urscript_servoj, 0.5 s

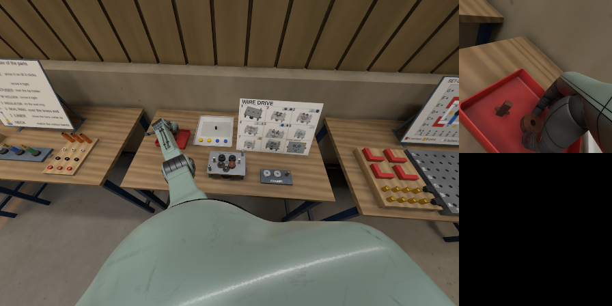R joints -3 48 36 -19 -50 32, 861 15 23, 0 0 -100, 94 -35 0, 19, tips 20 29 149, 20 82 150, 8 54 76, -13 51 67. Torso joints 660. Base. Head -26 56. Camera 94 -31 828, 50 -25 -83, -44 -90 0
servoj([-0.0604, 0.8316, 0.6231, -0.3254, -0.8764, 0.5579])
rq_move(212)
set_thumb([0.020, 0.029, 0.149])
set_index([0.020, 0.082, 0.150])
set_middle([0.008, 0.054, 0.076])
set_ring([-0.013, 0.051, 0.067])
set_torso([0.660])
set_base([0.000, 0.000, 0.0000])
set_head([-0.4575, 0.9790])

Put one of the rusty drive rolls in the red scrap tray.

servoj([-0.0670, 0.8509, 0.5881, -0.3537, -0.8835, 0.6101])
rq_move(205)
set_thumb([0.020, 0.027, 0.148])
set_index([0.020, 0.084, 0.150])
set_middle([0.008, 0.053, 0.076])
set_base([0.000, 0.000, -0.0001])
set_head([-0.4546, 0.9789])
